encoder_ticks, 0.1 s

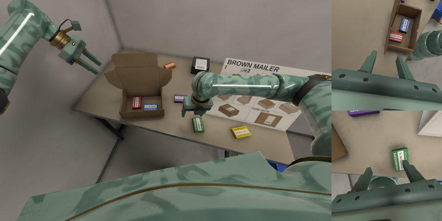R joints 71 49 -85 125 99 -105 116, 376 -186 878, 3 0 -100, -13 -99 -1, 78. L joints 84 29 -59 49 133 -116 -38, 621 226 1019, -4 -48 -87, -100 9 0, 50. Torso joints 329. Base. Camera 137 -12 1350, 51 -9 -85, -17 -98 0
2850,2604,1086,3465,3169,850,3368,78,3009,2381,1377,2606,3559,724,1618,50,329,0,0,2048

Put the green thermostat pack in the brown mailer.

2821,2693,1090,3505,3159,879,3318,78,3010,2380,1377,2603,3558,723,1617,50,329,0,0,2048
